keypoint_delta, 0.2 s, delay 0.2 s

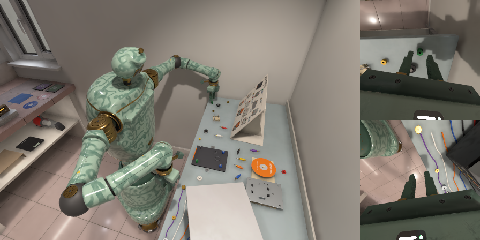R -93 723 449, -1 100 1, 84 1 -54, 21. L 207 811 1247, 0 100 0, 54 0 84, 32. Base. Camera 857, -3 63 78, 100 5 0

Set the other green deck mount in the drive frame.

R500500500 L501528500 B500500500
